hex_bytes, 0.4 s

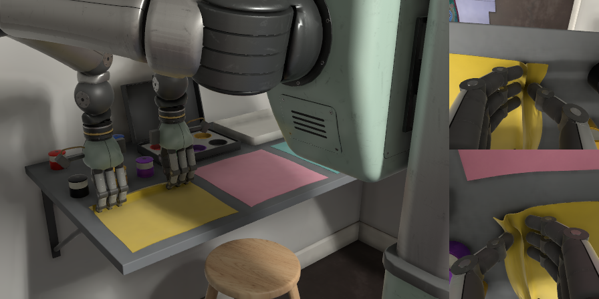R -123 460 1022, 0 100 0, 60 1 -80, 15, tips 0 -22 146, 23 11 147, 0 10 147, -23 10 147. L -260 460 913, 1 100 0, -60 0 80, 6, tips 0 13 145, 23 -11 147, 0 -11 147, -23 -10 147. Base. Camera 479, 0 35 94, 100 1 0

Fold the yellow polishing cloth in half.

80880B801800800800FFF8008008008007B47FF8007AA7F38007B47F78037EF7FB800800800FFF80080F7FD80084680680083C7F68008507FD800800800
